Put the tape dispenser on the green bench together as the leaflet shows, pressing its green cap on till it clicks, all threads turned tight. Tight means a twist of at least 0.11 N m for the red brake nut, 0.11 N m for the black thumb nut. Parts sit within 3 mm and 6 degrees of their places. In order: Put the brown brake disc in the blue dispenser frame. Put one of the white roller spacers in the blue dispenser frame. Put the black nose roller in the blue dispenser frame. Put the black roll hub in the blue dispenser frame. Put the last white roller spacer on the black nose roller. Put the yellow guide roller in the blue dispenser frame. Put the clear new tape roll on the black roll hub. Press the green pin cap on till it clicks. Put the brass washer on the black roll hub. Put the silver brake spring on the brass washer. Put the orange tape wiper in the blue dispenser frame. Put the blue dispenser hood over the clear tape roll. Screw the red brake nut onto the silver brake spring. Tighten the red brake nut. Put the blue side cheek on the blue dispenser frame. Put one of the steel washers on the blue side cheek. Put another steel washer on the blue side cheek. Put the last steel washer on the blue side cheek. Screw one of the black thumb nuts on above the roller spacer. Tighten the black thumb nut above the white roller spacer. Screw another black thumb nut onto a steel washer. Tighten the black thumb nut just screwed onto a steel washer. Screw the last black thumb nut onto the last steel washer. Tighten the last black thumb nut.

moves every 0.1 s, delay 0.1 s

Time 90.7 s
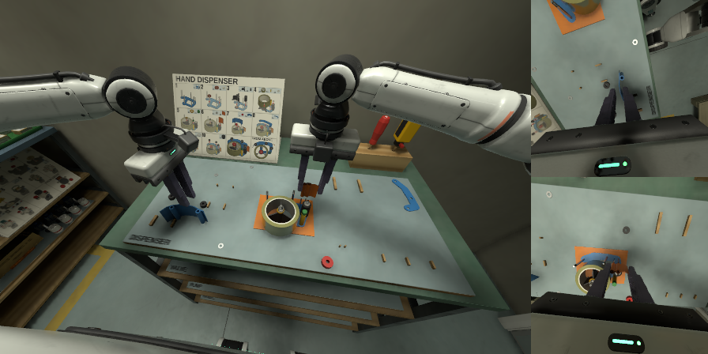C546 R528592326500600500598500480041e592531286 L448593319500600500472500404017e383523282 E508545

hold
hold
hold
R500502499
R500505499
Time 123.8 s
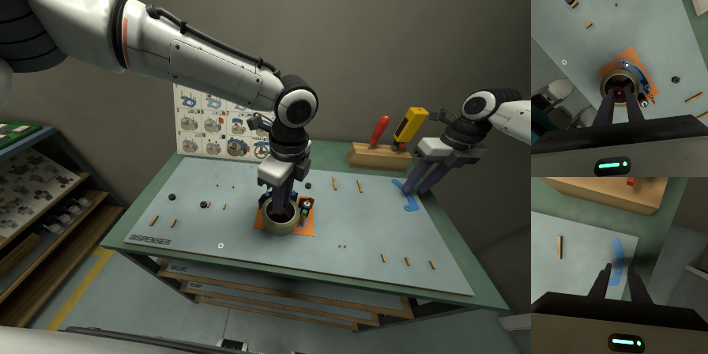C546 R615607340500600499600500494038e619538266 L509595315500600500564500577023e441500299 E508545

L500500501500550500500
L500500501500550500500e495511505
L500500501500550500500
L500500501500551500500
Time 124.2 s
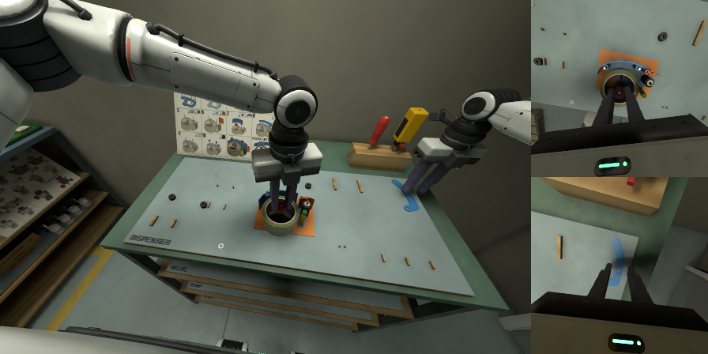C546 R615607340500600499600500494038e619539266 L509595315500600500600500501023e438507302 E508545

L500500501500551500500e497509503
L500500500500550500500
L500500500501550500500
L500500501501551500500e498508503
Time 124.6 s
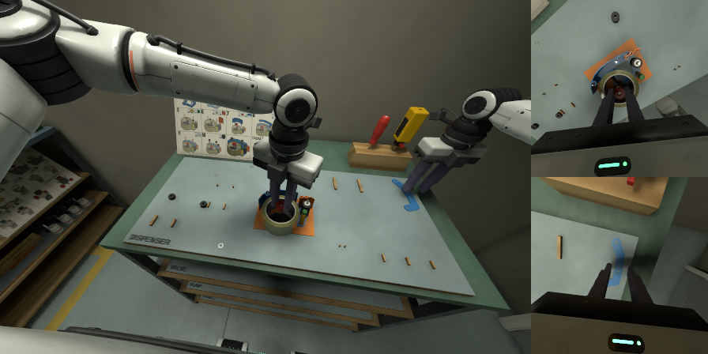C546 R615606340500600499600500494038e619538266 L509595315500600500572500431023e436511304 E508545

L500500501500551500500
L500500501500550500500e498506502
L500500501501550500500
L500500500501551500500
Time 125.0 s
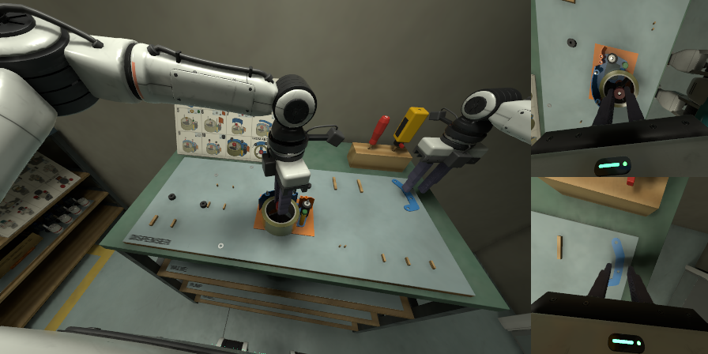C546 R615607340500600499600500494038e619538266 L509595315500600500513500401023e436514305 E508545

L500500500500551500500e498507502
L500500501500550500500
L500500501500550500500
L500500500500550500500e498505501
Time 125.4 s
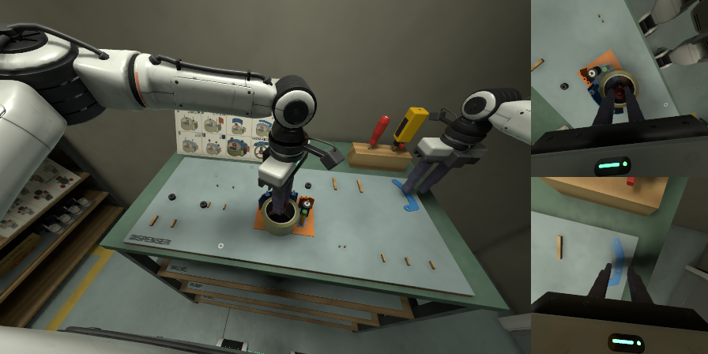C546 R615607340500600499600500494038e619538266 L509595315500600500432500427023e435519306 E508545

L500500500501551500500
L500500500500551500500
L500500500500550500500e498505501
L500500500500550500500
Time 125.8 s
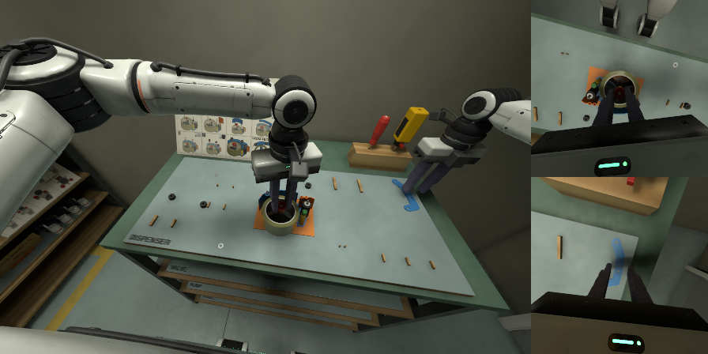C546 R615607340500600499600500494038e619538266 L509595315500600500401500485023e435521307 E508545

L500500500500551500500
L500500500500551500500e499505501
L500500500500550500500
L500500500500550500500
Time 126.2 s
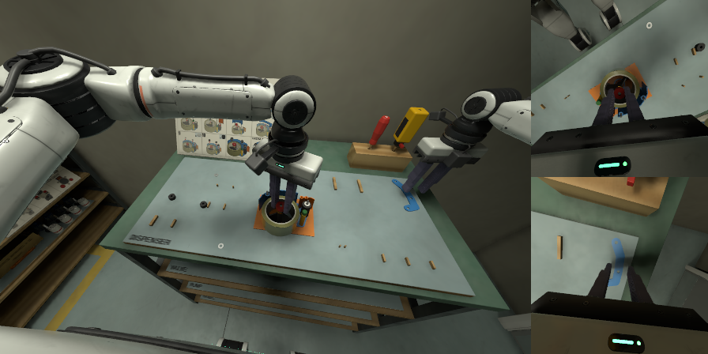C546 R615607340500600499600500494038e619538266 L509595315500600500419500559023e434523307 E508545

L500500500500548500510e498503500
Re500497501 L500500500500532500508
hold
L500500500500484500500
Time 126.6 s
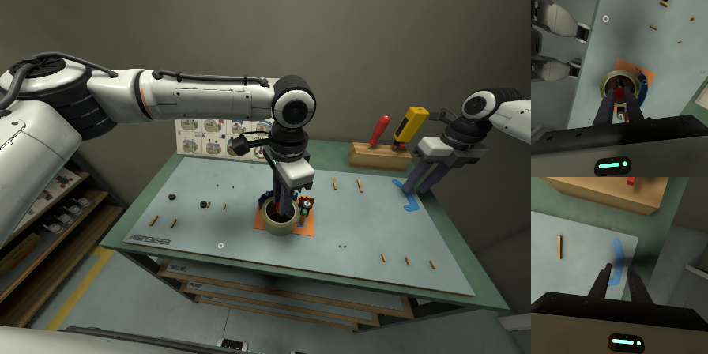C546 R615607340500600499600500494038e619538266 L509595315500600500464500593031e434524307 E508545

L500500500500460500500
L500500500500451500500
L500500500500449500500e500494499
L500500500500449500500
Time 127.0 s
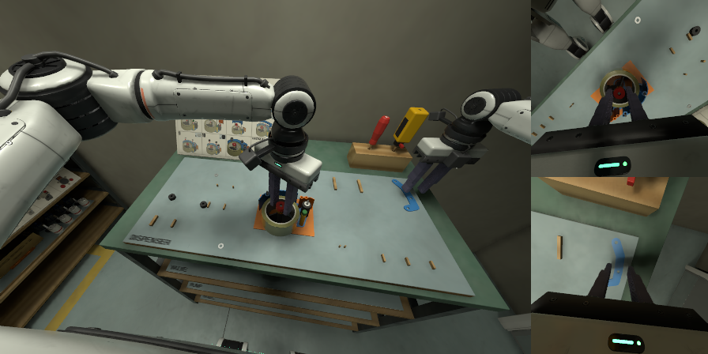C546 R615607340500600499600500494038e619538266 L509595315500600500413500549031e434523307 E508545

L500500500500450500500e501494499
L500500500500450500500
L500500500500449500500e501492498
L500500500500449500500
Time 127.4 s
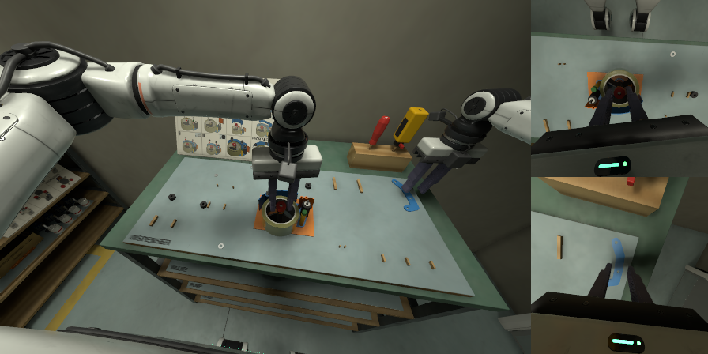C546 R615607340500600499600500494038e619538266 L509595315500600500401500484031e434522307 E508545

L500499500500449500500
L500500500500449500500e500491498
L500500500500450500500
L500499500500450500500
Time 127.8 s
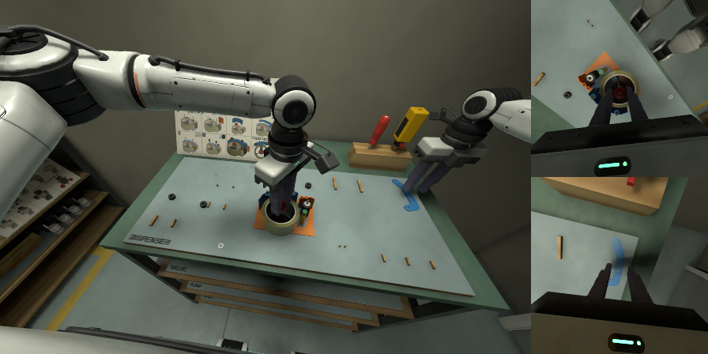C546 R615606340500600499600500494038e619538266 L509595315500600500449500414031e435517306 E508545

L500500500500449500500e502492498
L500500500500449500500
L500500500500449500500
L500500500500450500500e503491497
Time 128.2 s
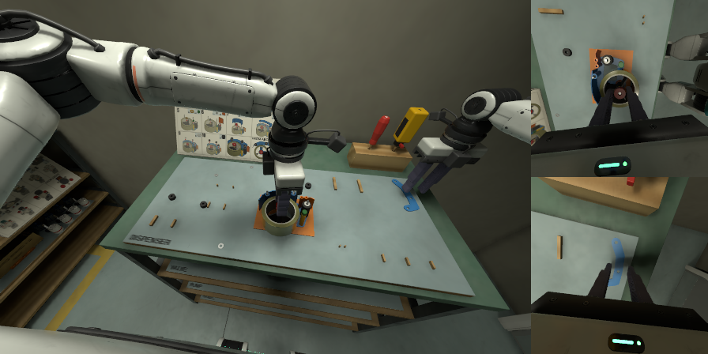C546 R615607340500600499600500494038e619538266 L509595315500600501515501401031e435515305 E508545

L500500500500450500500
L500499500500449500500
L500500500499449500500e503490497
L500500500500450500500
